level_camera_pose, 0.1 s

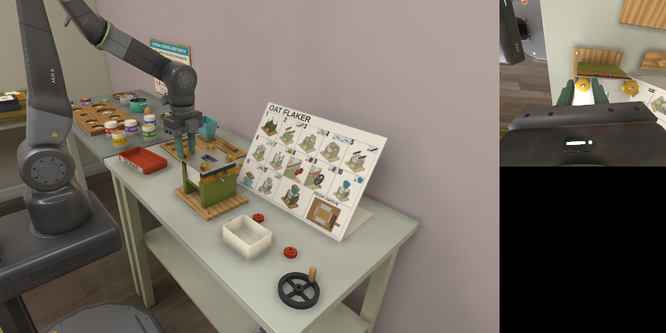R -184 412 861, 0 100 0, 64 0 77, 33. Base. Camera 1431, 1 47 88, 100 -2 0
R454603465500600500564500577033 B500500500

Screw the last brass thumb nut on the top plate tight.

R454603465500600500543500590021
